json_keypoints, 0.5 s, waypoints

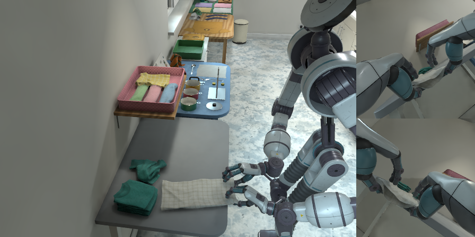R 378 146 756, 76 23 -60, 57 19 80, 35, tips 22 31 153, 30 87 155, 6 87 154. L 358 259 755, 76 -22 -61, -58 18 -79, 34, tips 22 -32 153, 30 -85 154, 6 -87 154. Base. Camera 456 1285 1892, 13 -82 -56, -99 -15 -1
{"right": {"points": [286.6, 118.5, 828.2, 362.6, 141.0, 733.9, 394.2, 151.4, 778.1], "thumb": [21.6, 31.2, 153.0], "index": [30.0, 87.5, 154.8], "middle": [6.2, 86.5, 154.4]}, "left": {"points": [266.5, 285.5, 828.5, 342.2, 263.8, 734.0, 373.7, 254.2, 776.9], "thumb": [22.0, -31.7, 152.8], "index": [29.7, -85.2, 154.4], "middle": [6.0, -87.1, 154.3]}, "base": [0.0, 0.0, 0.000]}

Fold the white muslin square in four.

{"right": {"points": [282.3, 117.1, 828.4, 361.3, 140.6, 738.4, 386.7, 148.9, 773.9], "thumb": [21.4, 35.6, 152.9], "index": [30.0, 80.2, 154.5], "middle": [6.2, 80.4, 153.7]}, "left": {"points": [262.3, 286.5, 829.5, 341.4, 263.8, 739.5, 366.3, 256.3, 773.5], "thumb": [21.6, -37.1, 153.4], "index": [29.7, -78.0, 154.7], "middle": [6.0, -80.4, 154.6]}, "base": [0.3, 0.2, 0.000]}
